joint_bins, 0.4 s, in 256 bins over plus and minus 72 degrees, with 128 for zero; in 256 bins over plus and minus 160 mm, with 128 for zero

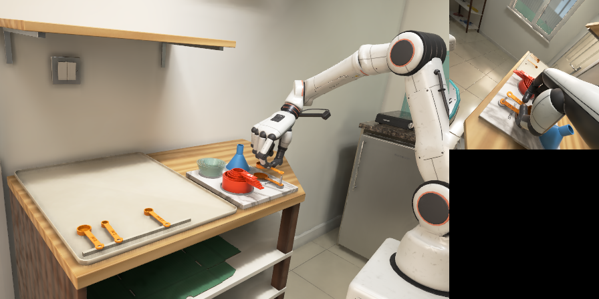R joints 23 22 95 12 99 -152, 561 -50 945, 1 13 -99, 9 99 13, 0, tips 25 52 154, 26 79 156, 9 63 94, -14 59 83, -31 57 76. Torso joints 441. Base. Camera 13 876 1328, 60 -75 -30, -76 -64 9

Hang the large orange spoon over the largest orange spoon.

128 128 128 128 128 128 0 127 128 128 128 128 128 128 128 128 128 128 128 128 128 128 128 128 128 128
